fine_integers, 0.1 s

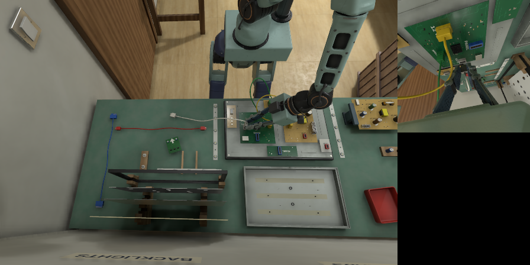R 380 5 82, 0 -61 -79, 100 3 -2, 19. Base. Camera 732 -149 880, -36 -7 -93, -4 100 -5
38004,514,8171,18135,18768,-6355,1874,0,0,0

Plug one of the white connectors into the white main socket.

38004,515,8071,18119,18752,-6379,989,4,-6,0
